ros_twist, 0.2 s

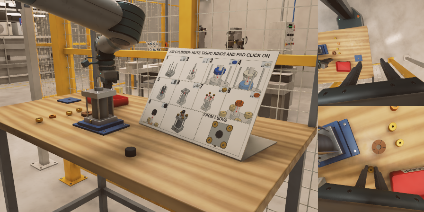R 614 -125 856, 0 -1 -100, 46 89 -1, 24. L 560 383 1296, -1 -1 -100, -1 100 -1, 70. Base. Camera -100 -953 1140, 76 60 -24, 62 -79 -1

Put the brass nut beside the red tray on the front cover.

right_twist: {linear: {x: -0.007, y: -0.005, z: 0.120}, angular: {x: 0.01, y: -0.02, z: 0.52}}
right_gripper: {position: 0.000}
left_twist: {linear: {x: 0.000, y: 0.000, z: 0.000}, angular: {x: 0.00, y: 0.00, z: 0.00}}
left_gripper: {position: 0.070}
cmd_vel: {linear: {x: 0.000, y: 0.000}, angular: {z: 0.00}}
